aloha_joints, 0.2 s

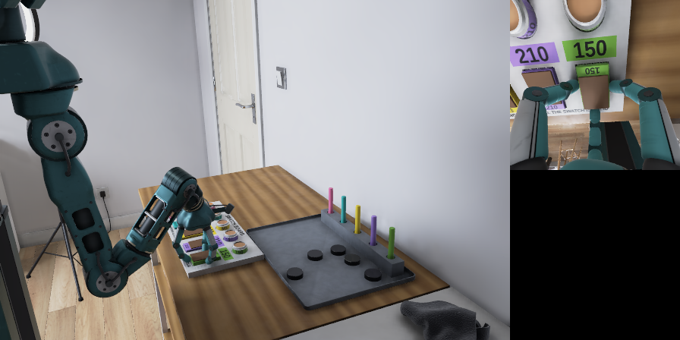R joints -7 1 138 30 -107 149, 357 88 33, 1 0 -100, -56 -83 0, 53, tips 0 -37 152, 29 17 152, -29 17 152. Torso joints 596. Base. Camera 170 -941 618, 31 89 -32, 94 -34 -6
[-0.127, 0.012, 2.411, 0.525, -1.866, 2.595, 0.36, 0.000, -0.037, 0.152, 0.029, 0.017, 0.152, -0.029, 0.017, 0.152, 0.596, 0.000, 0.000, 0.000]

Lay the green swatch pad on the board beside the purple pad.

[-0.127, 0.038, 2.430, 0.530, -1.904, 2.622, 0.38, 0.000, -0.038, 0.153, 0.031, 0.018, 0.152, -0.032, 0.018, 0.152, 0.596, 0.000, 0.000, 0.000]
